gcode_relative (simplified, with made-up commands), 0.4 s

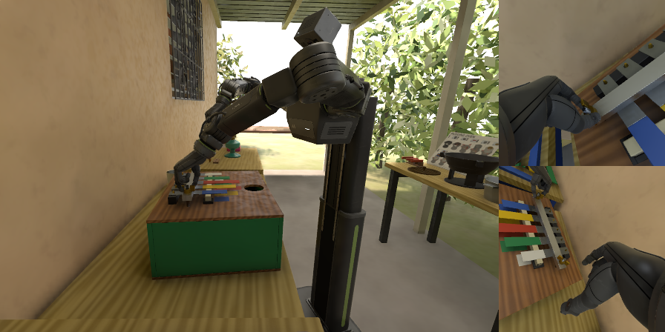R 435 -187 1205, 0 0 -100, 90 44 0, 48, tips 13 -2 105, 12 81 106, 6 36 62, -8 34 55, -18 33 50. L 571 172 1075, 0 0 -100, -99 11 0, 7, tips 26 -26 104, 12 -55 105, 6 -36 61, -8 -34 54, -18 -33 49. Base. Camera 587 861 1318, -28 -93 -25, -96 28 2

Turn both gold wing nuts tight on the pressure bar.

T1 G91 G1 X0.2 Y0.3 Z0.0 A-0.1 B0.0 C0.0 S47.9
T2 G91 G1 X-0.1 Y0.2 Z-0.9 A-0.4 B-0.5 C-0.6 S8.8
